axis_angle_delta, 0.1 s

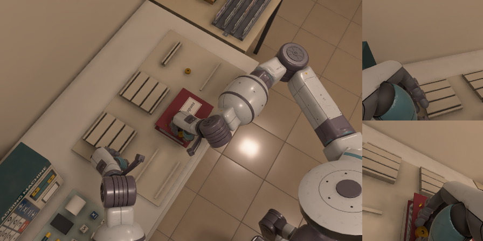R 669 4 71, 0 0 -100, 98 -20 0, 15, tips 19 41 152, 34 76 154, 9 76 153. L 738 260 208, -2 -46 -89, -99 -14 9, 17, tips 21 -39 153, 30 -76 155, 6 -76 155. Base. Camera 413 494 1386, 20 -37 -91, -76 -64 9

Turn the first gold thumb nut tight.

right position: 0.1 -0.1 -0.4; rotation: -0.46 0.09 -0.88 0.6; gripper: 0.0; thumb: 0.8 1.6 -0.5; index: -0.2 -0.8 -0.3; middle: 0.0 -0.7 -0.3
left position: 0.1 0.0 -0.1; rotation: 0.66 0.75 0.05 0.1; gripper: 1.6; thumb: 0.0 0.0 0.0; middle: 0.0 0.0 0.0
base: 0.0 0.0 0.0
